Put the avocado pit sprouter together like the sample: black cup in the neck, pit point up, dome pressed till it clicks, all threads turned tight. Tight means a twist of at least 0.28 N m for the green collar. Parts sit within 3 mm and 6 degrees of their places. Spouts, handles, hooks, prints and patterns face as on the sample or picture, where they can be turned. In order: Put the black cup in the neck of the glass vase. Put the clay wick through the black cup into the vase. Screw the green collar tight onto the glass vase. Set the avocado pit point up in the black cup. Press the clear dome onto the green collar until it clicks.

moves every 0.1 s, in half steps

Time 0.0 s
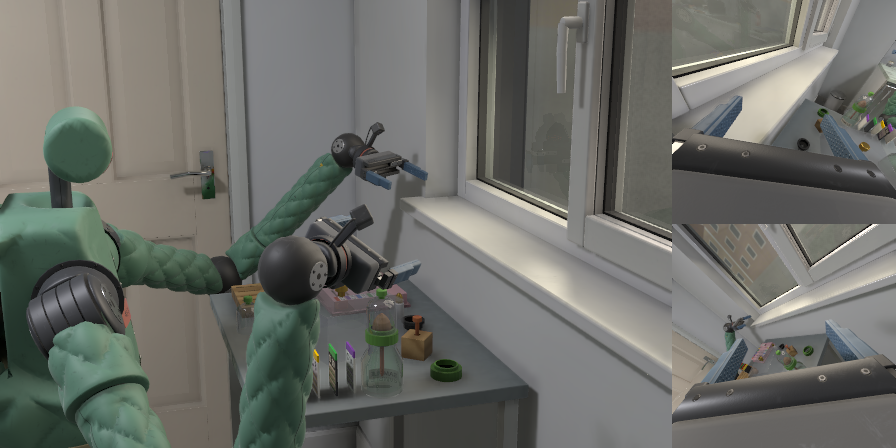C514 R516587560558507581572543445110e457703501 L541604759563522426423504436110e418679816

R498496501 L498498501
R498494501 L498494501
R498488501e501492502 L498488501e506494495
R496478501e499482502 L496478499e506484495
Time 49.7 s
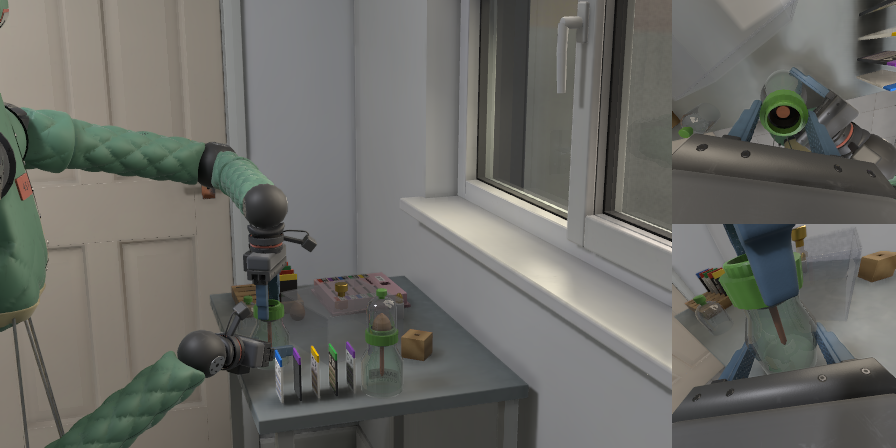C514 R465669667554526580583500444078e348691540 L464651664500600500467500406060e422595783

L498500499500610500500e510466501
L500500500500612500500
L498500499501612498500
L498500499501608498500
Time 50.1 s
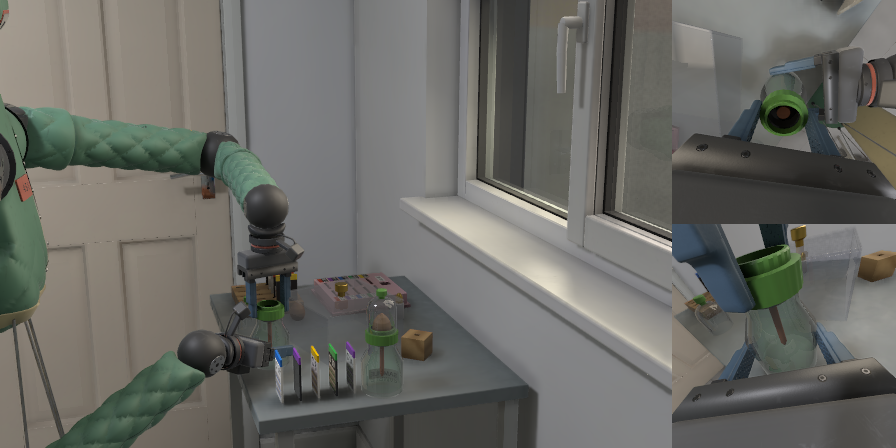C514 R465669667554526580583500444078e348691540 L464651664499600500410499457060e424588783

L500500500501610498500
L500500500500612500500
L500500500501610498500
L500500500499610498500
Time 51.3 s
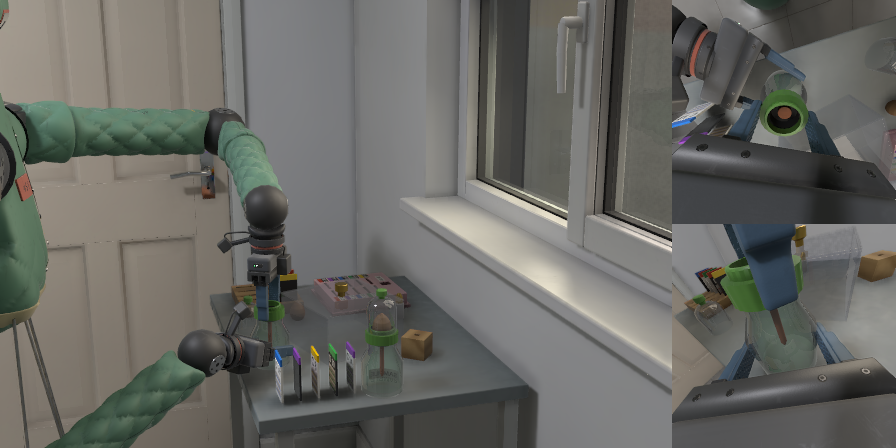C514 R465669667554527580583500444078e348691540 L464651664499600501534500594060e427574782

L498500499499586498500
L498500499498570499500
L498500499500556500500
L498500499500550500500
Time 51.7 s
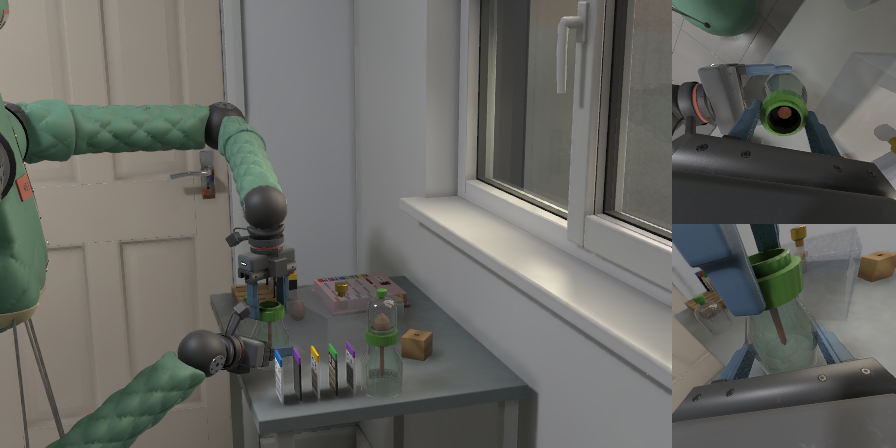C514 R465669667554526580583500444078e348691540 L464652664500600500577500563060e428571782

L498500499500532500500
L498498499
hold
hold
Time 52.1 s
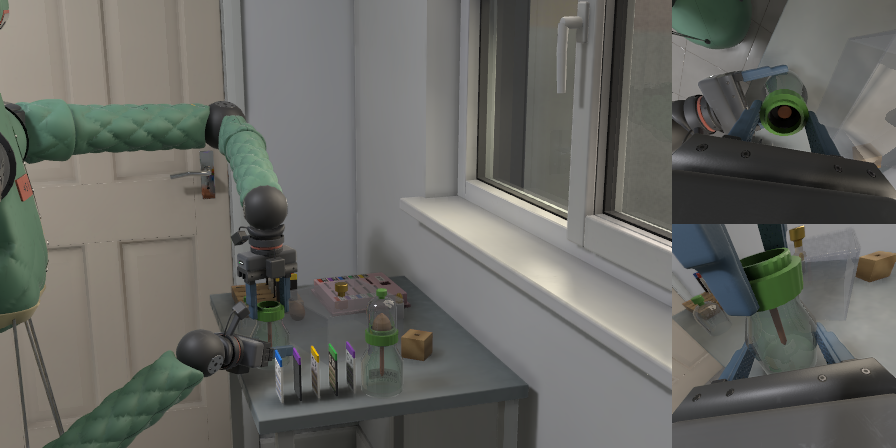C514 R465669667555526579582500443078e347692542 L464652664500600500585500553060e428571782

L498498499500510500500
L498498499500514500500
L498498499500512500500
hold
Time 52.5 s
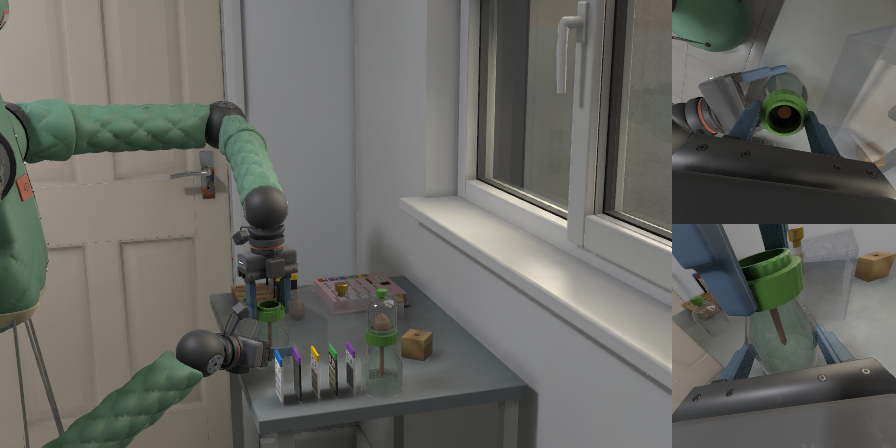C514 R466669667556526579582500442078e346692542 L464652664500600500587500550060e428571782

hold
L498498501500508500514
hold
hold
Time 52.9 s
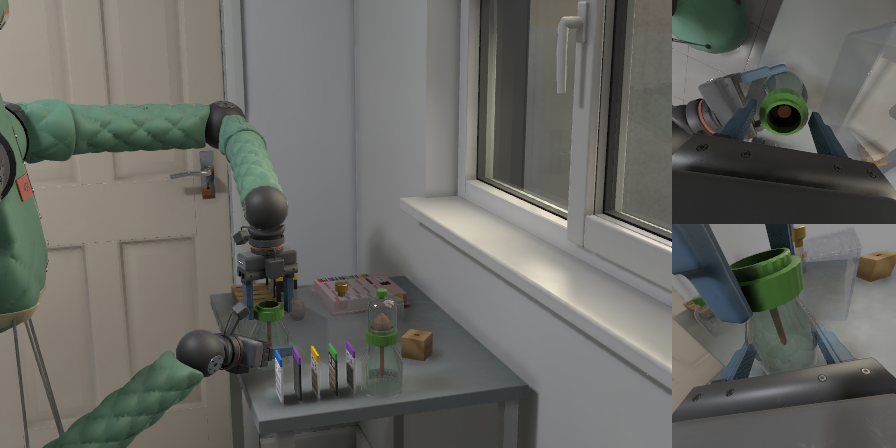C514 R465669667554526580583500444078e347692541 L464652664500600500588500548074e428571782

hold
L498498499501498498500
L498496499501476498500
L498496501500452500500
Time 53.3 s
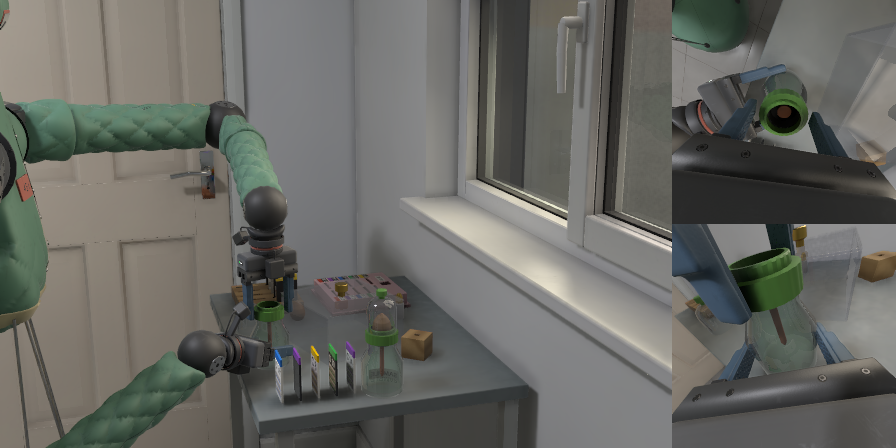C514 R465669667553526580583500445078e348691540 L464652664500600501585499553074e428571782

L498494501498426499500
L498494501498406499500e498512501
L496494499500400500500
L496494499500398500500
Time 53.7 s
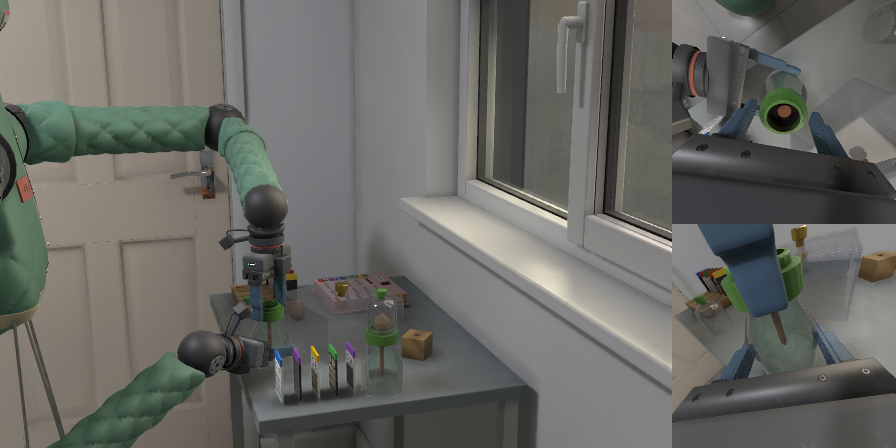C514 R465669667553526580583500445078e348692540 L464651664500600500547500588074e427573782

L498494499500396500500
L498494501500394500500
L498492501500396500500
L498494501500396500500
